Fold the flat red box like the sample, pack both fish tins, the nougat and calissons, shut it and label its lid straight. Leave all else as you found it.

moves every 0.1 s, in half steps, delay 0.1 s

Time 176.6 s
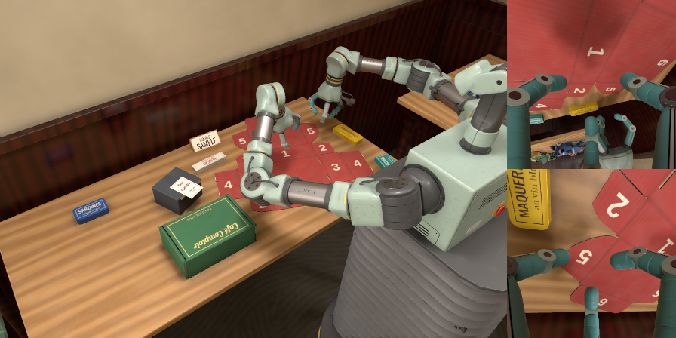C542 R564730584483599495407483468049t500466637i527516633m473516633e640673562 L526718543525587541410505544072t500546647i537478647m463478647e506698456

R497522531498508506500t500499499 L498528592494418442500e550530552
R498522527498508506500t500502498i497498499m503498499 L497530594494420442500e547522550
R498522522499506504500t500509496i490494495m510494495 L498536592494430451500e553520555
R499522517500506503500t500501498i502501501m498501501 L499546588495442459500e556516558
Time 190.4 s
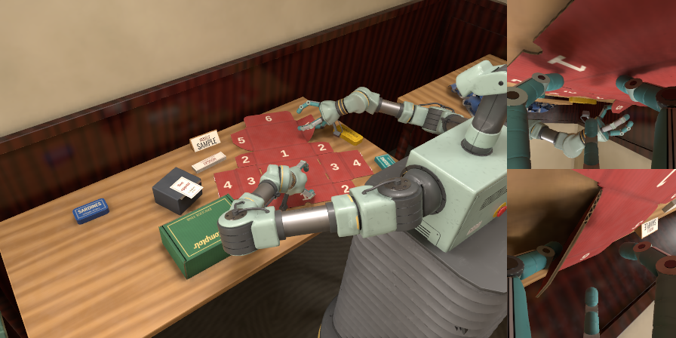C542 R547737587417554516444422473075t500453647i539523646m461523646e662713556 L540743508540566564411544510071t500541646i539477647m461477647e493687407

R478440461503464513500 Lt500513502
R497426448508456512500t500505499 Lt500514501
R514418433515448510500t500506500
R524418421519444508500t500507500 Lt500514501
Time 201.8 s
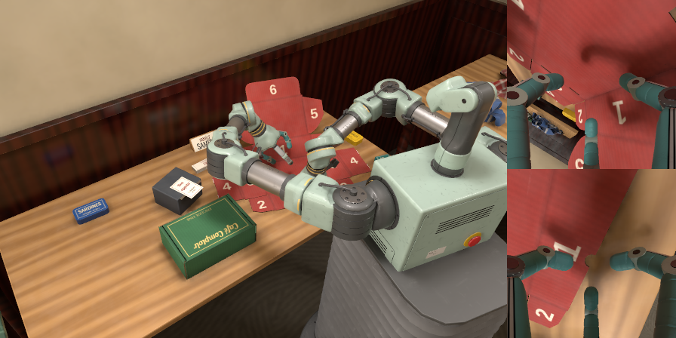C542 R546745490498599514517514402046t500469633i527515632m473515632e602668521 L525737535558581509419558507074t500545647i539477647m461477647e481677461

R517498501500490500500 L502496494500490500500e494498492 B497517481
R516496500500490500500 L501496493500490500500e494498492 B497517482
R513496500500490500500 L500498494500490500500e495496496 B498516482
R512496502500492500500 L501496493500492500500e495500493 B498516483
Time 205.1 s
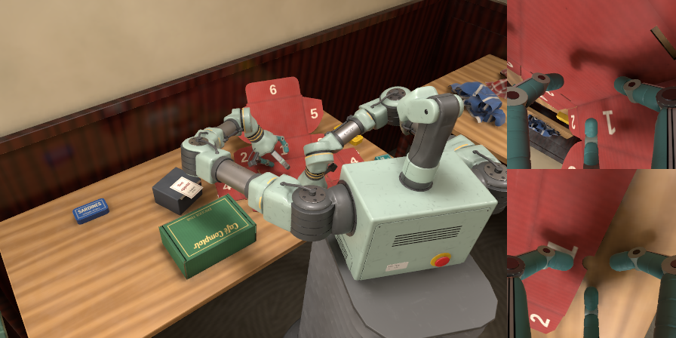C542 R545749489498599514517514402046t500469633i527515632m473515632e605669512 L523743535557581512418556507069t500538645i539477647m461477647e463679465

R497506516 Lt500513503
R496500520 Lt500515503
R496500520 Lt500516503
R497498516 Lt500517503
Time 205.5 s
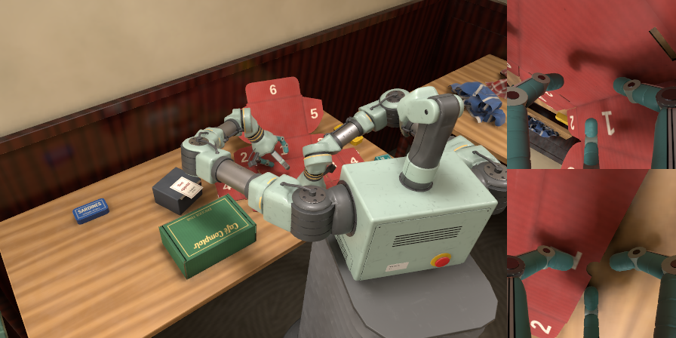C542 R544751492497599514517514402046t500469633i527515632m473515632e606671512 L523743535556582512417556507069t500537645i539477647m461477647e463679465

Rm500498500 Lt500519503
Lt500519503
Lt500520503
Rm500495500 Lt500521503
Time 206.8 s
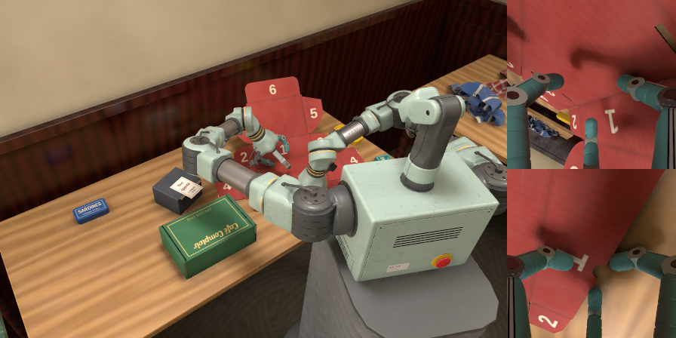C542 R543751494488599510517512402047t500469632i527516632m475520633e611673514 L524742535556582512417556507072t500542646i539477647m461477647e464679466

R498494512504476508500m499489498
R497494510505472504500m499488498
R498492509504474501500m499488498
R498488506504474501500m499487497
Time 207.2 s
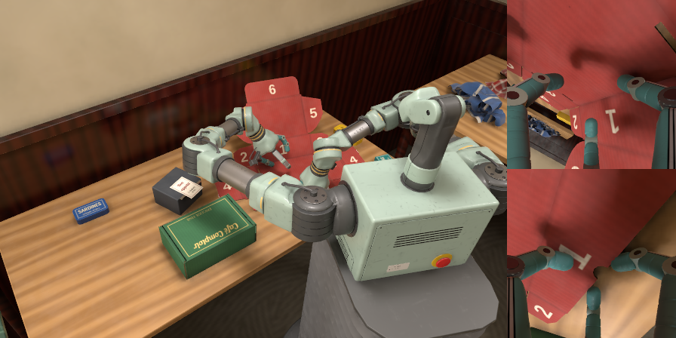C542 R543751494482598509530514405047t500469632i527517632m474518633e615674516 L524742536556582512417556507072t500542646i539477647m461477647e464679466

R497482503506472502500i501497500m498488497
R497476503506470502500i500496500
R497470503504474501500m500499500 Lt500523500
R498464509i499494499m501507501
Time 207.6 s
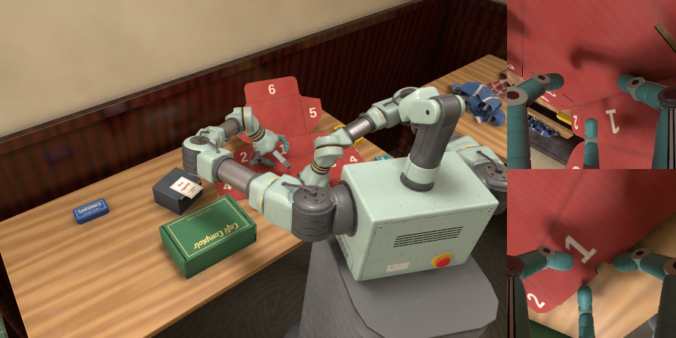C542 R543748494481598508544516412046t500469632i528520634m472506631e616671516 L524742536556582512417556507072t500542646i539477647m461477647e464679466

R497458516503492503500i499493499m501508502
R498454524506498505500i498492498m500506501 Lt500523501
R499452533509500508500i497491497
R499450541511500509500
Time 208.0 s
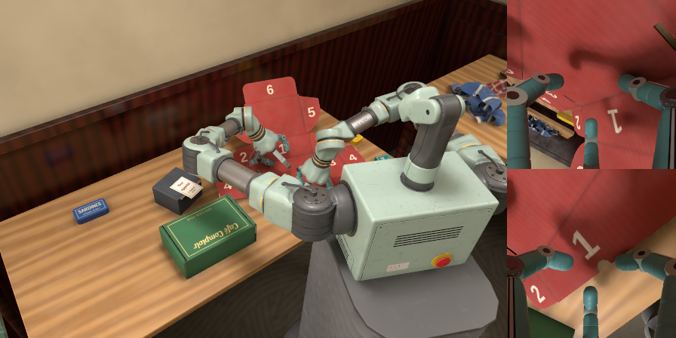C542 R543742496479597509548518414049t500469632i528522635m473514632e617667516 L524742536556582513417556508072t500543645i539477647m461477647e464679466

R497454550512500510500i496488496
R495458556512500510500i496488496
R494470560512500510500i497488497
R494488563512502510500i499489498 Lt500522502
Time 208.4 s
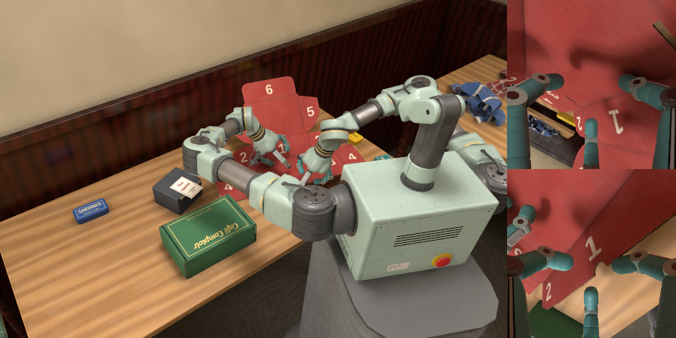C542 R542735503474595515546526415045t500469632i524518631m473515632e621662517 L524742536556582513417556508073t500543645i539477647m461477647e464679466

R496506564512502510500i502490500
R496518564512502510500i505493502
R494522563511500509500i505495502
R494522557508500506500i507498503 Lt500522501
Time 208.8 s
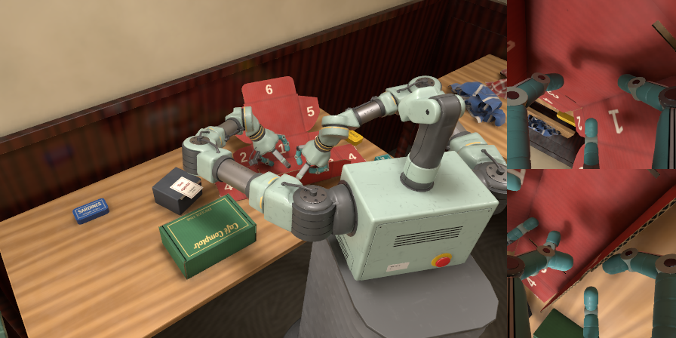C542 R541736514469593522543534416041t500469632i522509629m473515632e625663517 L524742536556582513417556508072t500543646i539477647m461477647e464679466

R492522550506500505500i507500503
R492522543i508501504 Lt500521501
R495520535i508501504e497516500
R496516523i508502504e493508499
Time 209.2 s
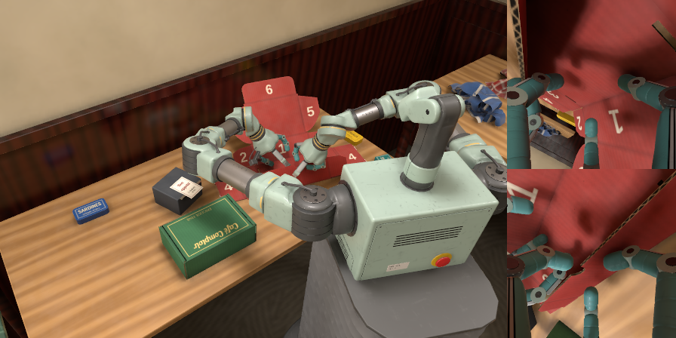C542 R539739521467591524542537418043t500469632i525509630m473515632e626667518 L524742536556582513417556508071t500543646i538478647m461477647e464679465

R502502504i509503504e500498500
R508486481i509504505 Li506497500
R515476458500500500500i510505505 Li508496501
R519476440i508504504 Li508496501
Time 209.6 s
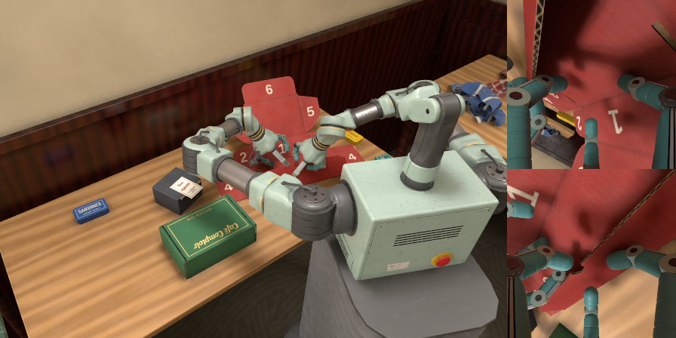C542 R540739521467591525542538418046t500469632i528512633m473515632e625666518 L524742536556582513417556508070t500543646i536479646m461477647e464679466

R521484431i505503502 Li502499500
R522496430i502502501
R520478439i499502500 Li498501500
R517442449i497501499 Li499501500
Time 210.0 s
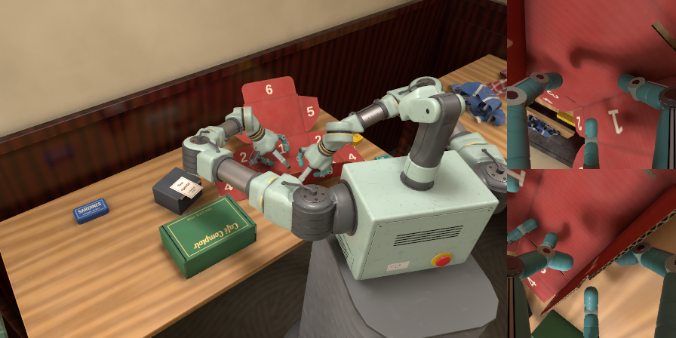C542 R543737510467591525542538418050t500469633i533517635m473515632e626664518 L524742536556582513417556508073t500543646i540477647m461477647e464679465

R511422465i495499498
R507442480i495498498 Lt500521502
hold
hold
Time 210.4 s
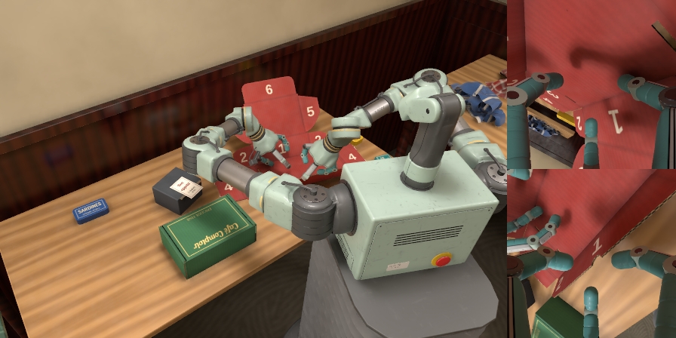C542 R545727504467591525542538418047t500469632i528516633m473515632e627657517 L524742536556582513417556508073t500543646i539477647m461477647e464679465

hold
hold
Lt500521501
R502498501
hold
hold
R500498500
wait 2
R511482512497510500500t500496505i508505509m492505510
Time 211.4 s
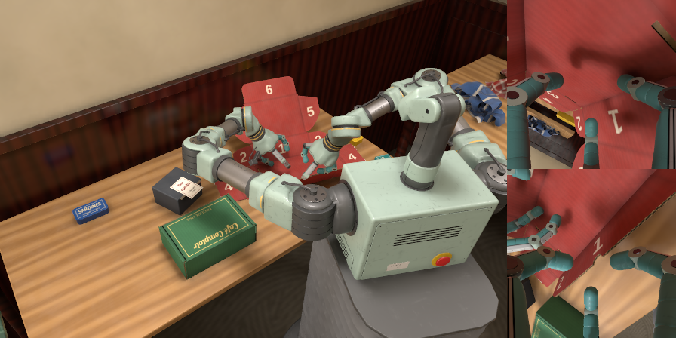C542 R545726505467591525542538418046t500469632i527516633m473515632e627656517 L524742536556582513417556508072t500542646i539477647m461477647e464679465

R523468525492522501500t500485513i513508513m486509514
R542466546486538501500t500478512i519511511m480512511
R555476559482548500500t500473507i521512505m478513505e556494502
R563488571479556500500t500478502i517510501m483510501e563502503
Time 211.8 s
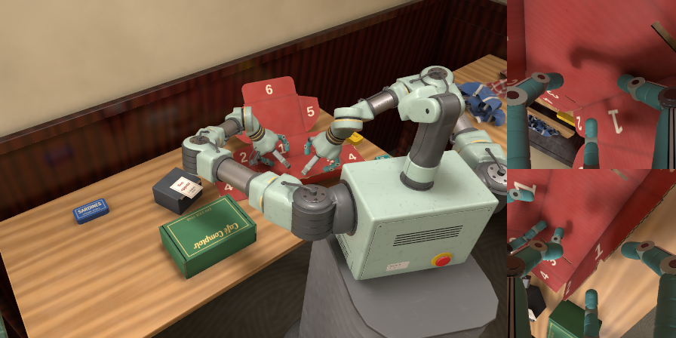C542 R549722509470592524530533411085t500451645i544525646m456526646e630655517 L524742536556582513417556508072t500542646i539477647m461477647e464679465

R565494572479558500500t500487500i511506500
R566498574477560502500i505503500
R566500574477560502500
R566500574477560502500t500499500
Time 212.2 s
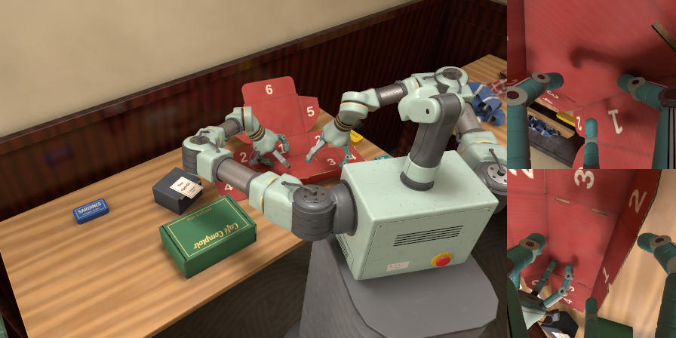C542 R560722522477595521498521402117t500434647i558533647m442533646e641655518 L524742536556582513417556508073t500542646i539477647m461477647e463679465

R565500572479560500500
R565498572477560499500
R565498575477560499500
R564502577479560500500
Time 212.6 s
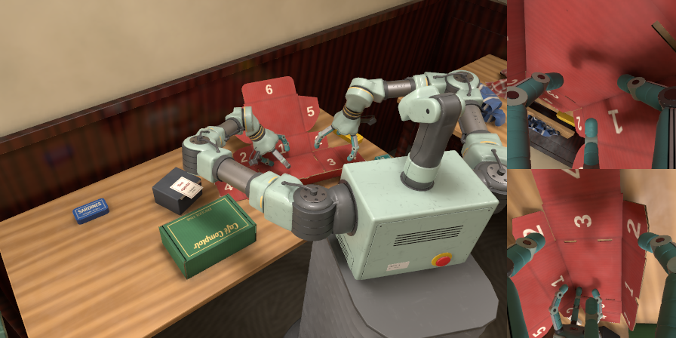C542 R571722534483597515464508407118t500433647i558534647m442533646e649658517 L524742536556582513417555508073t500543646i539477647m461477647e463679465

R559506579479558500500
R550516584479558500500
R539526590477558502500
R527538596479558500500
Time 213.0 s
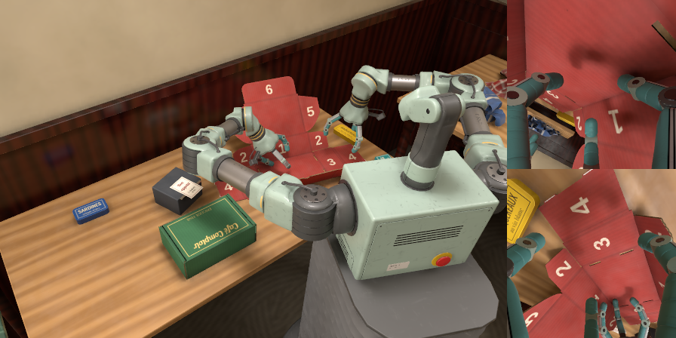C542 R580724548487599507435497424118t500433647i558534647m442533646e653660517 L524742536556582513417555508073t500543646i539477647m461477647e463679465

R519546599480556502500
R511548596482552500500 Lt500520501
R506546586484546500500 Lt500520500
R504538574487538500500
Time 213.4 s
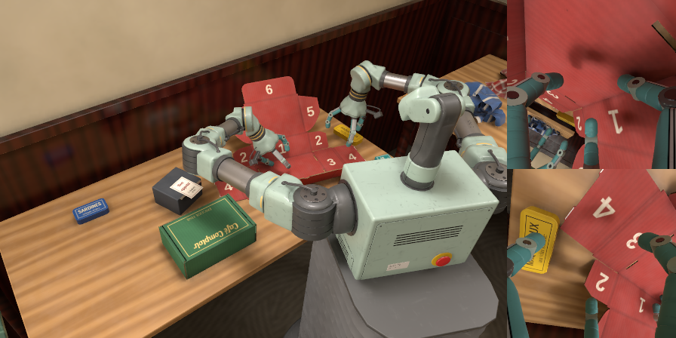C542 R583731564487599499414488450118t500433647i558534647m442533646e646666518 L524742536556582513417555508073t500543646i539477647m461477647e463679465

R504532558490530499500
R503518537494520500500
Lt500520502
hold
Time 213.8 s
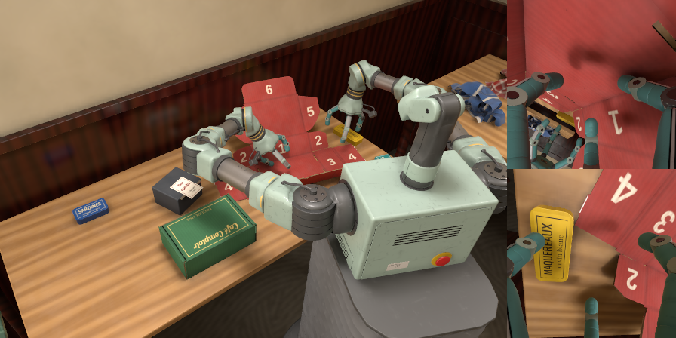C542 R584737573487599494407486465118t500433647i558534647m442533646e632671518 L524742536556582513417556508073t500543645i539477647m461477647e463679465

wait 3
Lt500520503
hold
R501498496
hold
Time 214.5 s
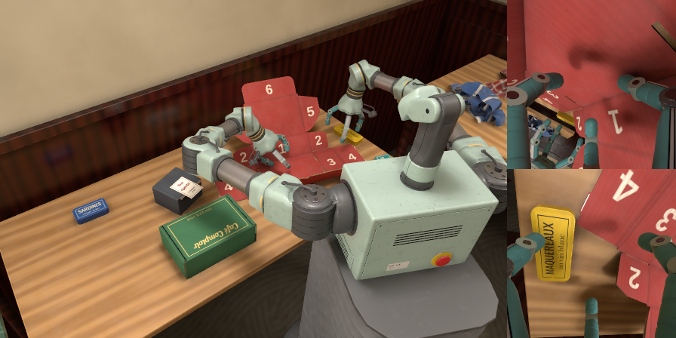C542 R584737574487599495407486466118t500433647i558534647m442533646e631671518 L524742536556582513417556508072t500542646i539477647m461477647e463679465

hold
hold
R476502488
R451504477
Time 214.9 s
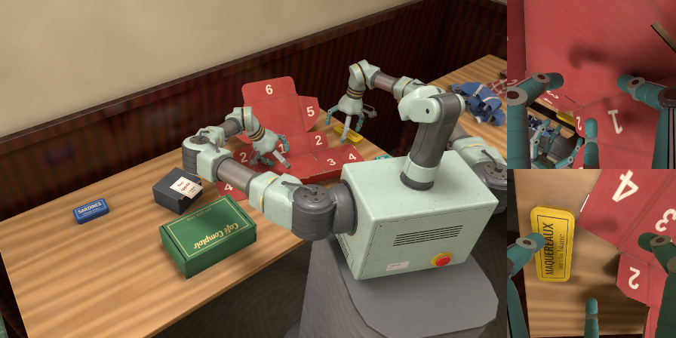C542 R584737573487599495407486466118t500433647i558534647m442533646e632671518 L524742536556582513417556508072t500542646i539477647m461477647e463679465

R430508462
R429510451 Lt500520501
R457512433
R487514416
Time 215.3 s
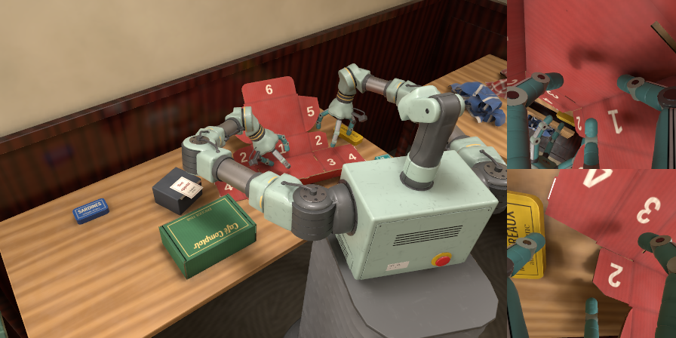C542 R573738567487599495407486466118t500433647i558534647m442533646e628672518 L524742536556582513417556508072t500542646i539477647m461477647e463679465

R514514405
R518514400500500500500 Lt500521501
R496514408m502500501
R466512419
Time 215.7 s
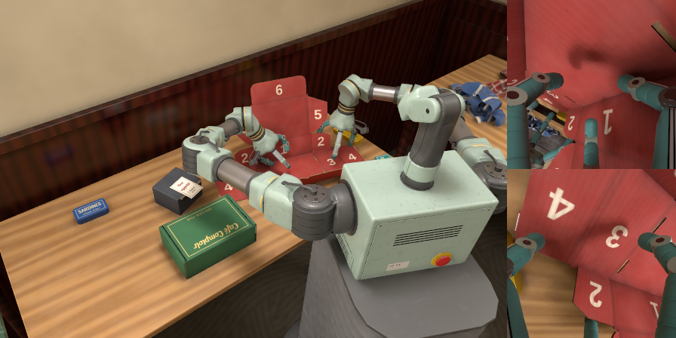C542 R574740552487599496407486466120t500433647i558534647m440534646e640673519 L524742536556582513417556508073t500543646i539477647m461477647e463679465

R435512438m503500501
R422508453m504502501
R452504476
R498496496m502505500
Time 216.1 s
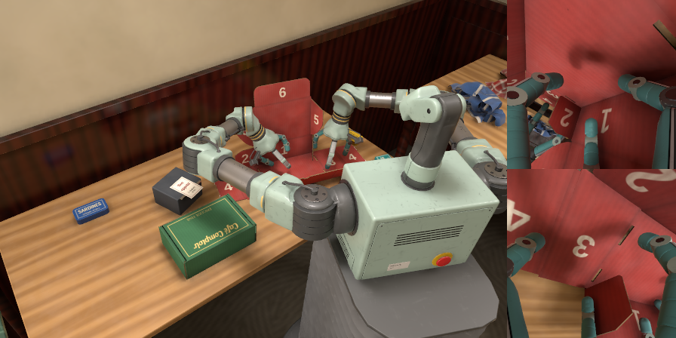C542 R566742543486599496406486468116t500433647i558534647m442528647e639675519 L524742536556582513417555508073t500543646i539477647m461477647e463679465

R551490520m500506499
R582486527
R596486531m499504499 Lt500520502
R598484530m498500500
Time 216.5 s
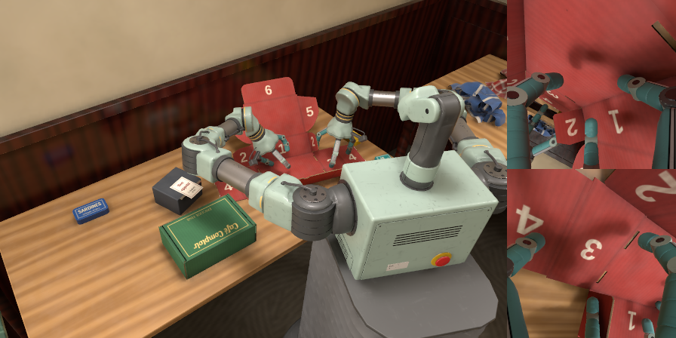C542 R573741545487599495407486466118t500433647i558534647m444535647e642674519 L524742536556582513417556508073t500543645i539477647m461477647e463679465

R597486524
R593488513m499498500
R578496479500500497500
R556502443502500494500
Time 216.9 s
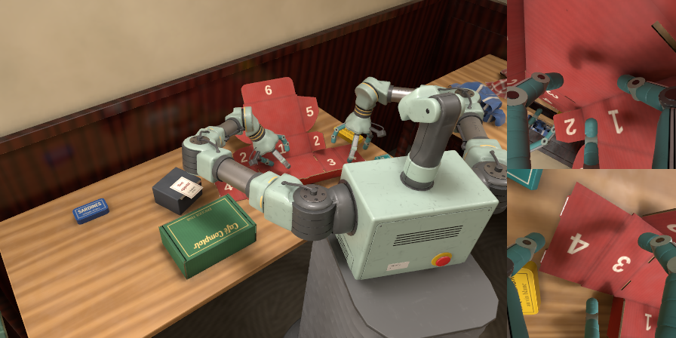C542 R589739549487599495407486466119t500433647i558534647m442534647e655672517 L524742536556582513417556508072t500542645i539477647m461477647e463679465

R530510418502502494500
R508514413502504494500
R477518431500510494500
R451518456498512496500
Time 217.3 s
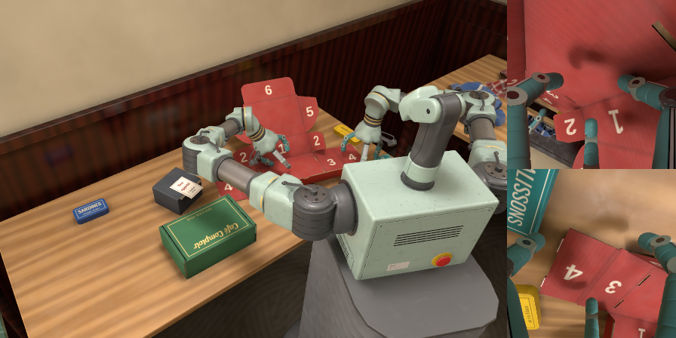C542 R594741537490599497406490467118t500433647i558534647m442534647e665672515 L524742536556582513417555508073t500543646i539477647m461477647e463679465

R444516495497510500500
R454512527496506505500
R466508550496502507500
R468504557
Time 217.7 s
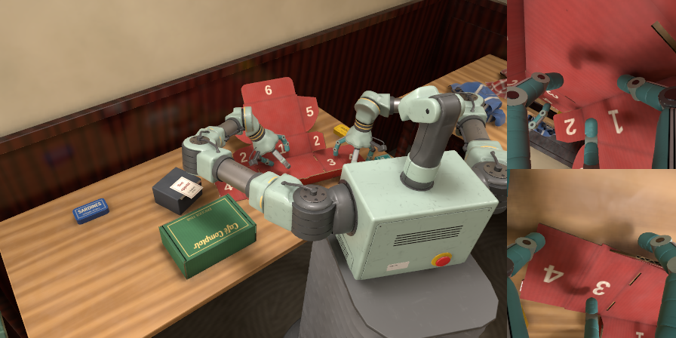C542 R586744536490599496404489473118t500433647i559533647m442534647e659675516 L524742536556582513417556508072t500542646i539477647m461477647e463679465

R459500555499500504500
R447498544500498503500
R438494527502496501500
R433494509502492501500i498501500
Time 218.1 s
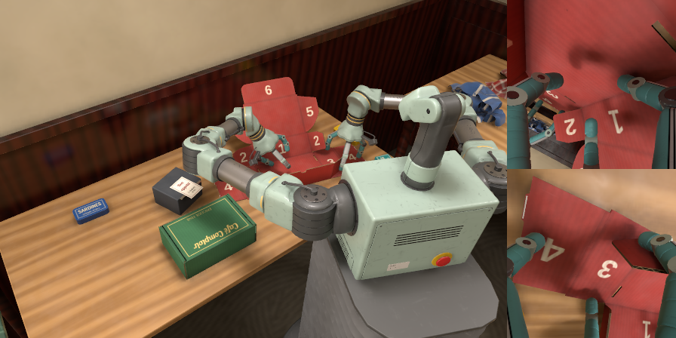C542 R579744545487599495405486472119t500433647i559533646m442534647e651676518 L524742536556582513417555508072t500542646i539477647m461477647e463679465

R431492495503492500500
R430494483503492500500
R431496476503494500500i499503500
R431496473
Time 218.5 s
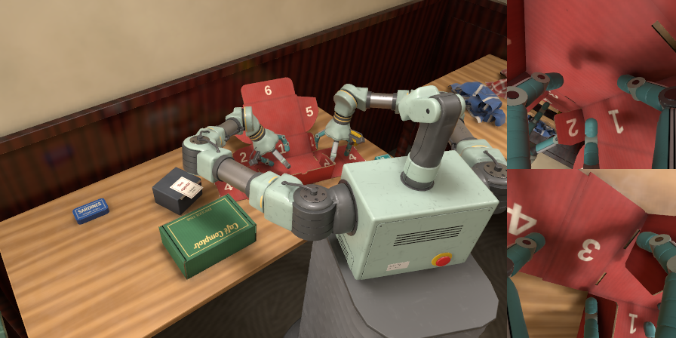C542 R568743544487599495407486467117t500433647i558532647m442532647e640676518 L524742536556582513417555508072t500542646i539477647m461477647e463679465

R432498475i500504500
R438498477m499503500
R459500484
Rm498503500
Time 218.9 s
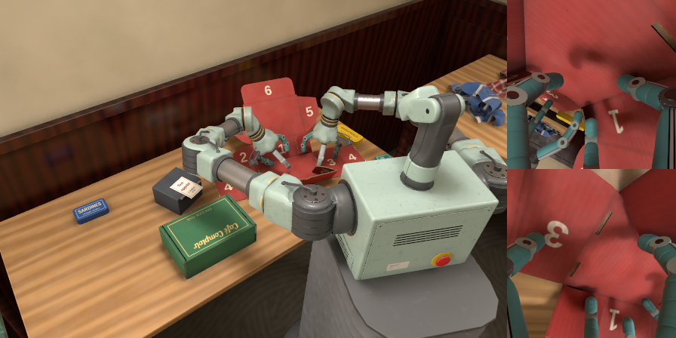C542 R557743540487599495407486466117t500433647i557534647m443533647e631676518 L524742536556582513417556508072t500542646i539477647m461477647e463679465

Ri502501500 Lt500520502
hold
Rm499501499
Ri502500500
